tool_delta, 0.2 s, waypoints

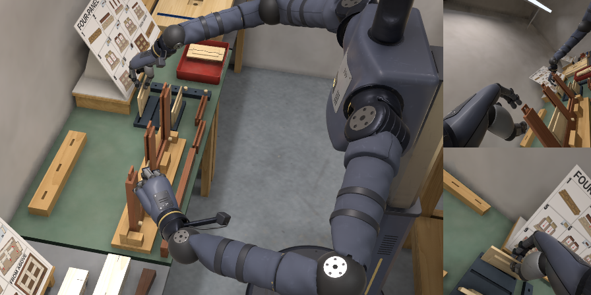R -193 1181 1448, 0 100 0, -98 0 17, 1, tips 15 38 124, 24 53 126, 6 54 125, -10 42 57, -22 41 52. L -104 1012 861, -33 70 64, 32 72 -62, 35, tips 15 -22 125, 24 -72 126, 6 -72 125, -9 -40 66, -21 -39 60. Camera 2125, 4 71 71, 100 -5 0

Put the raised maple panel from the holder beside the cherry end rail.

R510493462496500500499t501512496i499494498m500495497r500500500l500501499 L500500500t500500500i500501500m500501500r500500500l500500500
